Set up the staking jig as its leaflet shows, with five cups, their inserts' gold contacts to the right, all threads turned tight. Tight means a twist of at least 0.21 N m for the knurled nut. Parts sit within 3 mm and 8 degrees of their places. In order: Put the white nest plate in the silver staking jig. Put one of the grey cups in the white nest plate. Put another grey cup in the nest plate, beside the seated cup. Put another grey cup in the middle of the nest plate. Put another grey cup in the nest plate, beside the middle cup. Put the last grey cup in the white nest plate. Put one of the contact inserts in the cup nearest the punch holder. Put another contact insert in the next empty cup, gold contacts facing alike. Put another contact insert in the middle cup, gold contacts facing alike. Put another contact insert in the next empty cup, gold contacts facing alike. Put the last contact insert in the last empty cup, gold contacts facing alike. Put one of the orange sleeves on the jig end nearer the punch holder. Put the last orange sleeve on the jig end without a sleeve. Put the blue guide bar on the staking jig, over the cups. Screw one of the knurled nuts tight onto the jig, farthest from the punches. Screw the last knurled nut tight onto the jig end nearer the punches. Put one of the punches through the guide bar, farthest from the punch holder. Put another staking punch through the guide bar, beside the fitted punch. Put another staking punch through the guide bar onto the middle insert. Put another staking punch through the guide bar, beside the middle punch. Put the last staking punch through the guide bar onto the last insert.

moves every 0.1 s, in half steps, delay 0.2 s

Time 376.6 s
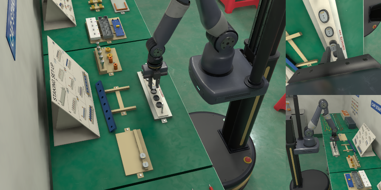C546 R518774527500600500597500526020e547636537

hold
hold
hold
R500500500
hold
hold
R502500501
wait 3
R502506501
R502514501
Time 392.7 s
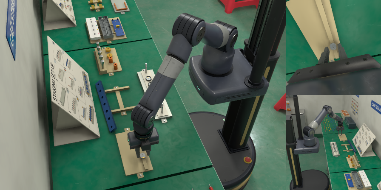C546 R506781436500600500596499527030e544666488

hold
R502498501499500502470
hold
R501498503
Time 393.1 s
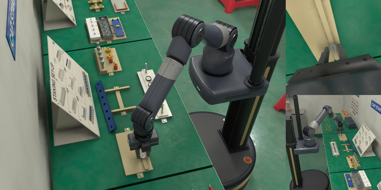C546 R506782436500600500596500527029e544667487

hold
hold
hold
R501482503
R502460505
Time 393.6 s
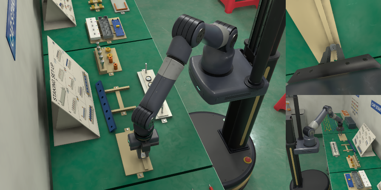C546 R506782436500600500596500527020e544666488

R504438515
R506426525500498500500
R509434533500484500500
R512448541500466500500
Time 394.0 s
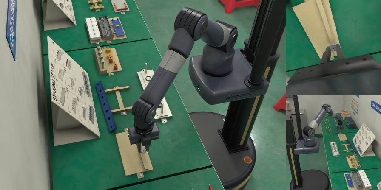C546 R506770439500600500596500528020e547658492

R515464553500440500500
R516474562500418500500
R518486567502408501500
R518494567502406501500
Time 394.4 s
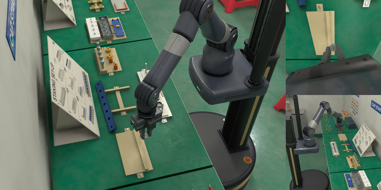C546 R509761450500600499575501566020e551648501

R518496567502402501500
R518498566502400501500
R517500563502402501500
R516500562502404501500
